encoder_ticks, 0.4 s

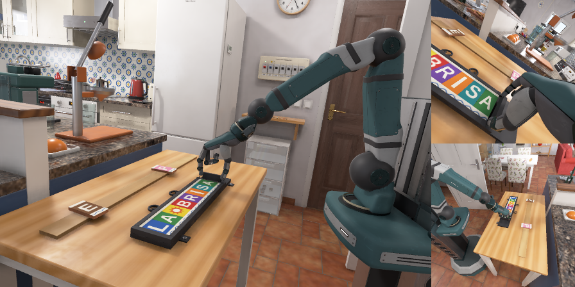R joints 5 1 129 12 15, 521 -18 40, 5 16 -99, 95 -30 0, 36, tips 16 12 124, 15 81 125, 6 45 63. Torso joints 480. Camera 512 761 308, 1 -98 -22, -99 -3 10
2107,2059,3516,2183,2224,36,16,12,124,15,81,125,6,45,63,480

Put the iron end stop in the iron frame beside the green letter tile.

2105,2065,3520,2174,2225,21,16,24,123,16,68,124,6,45,63,480
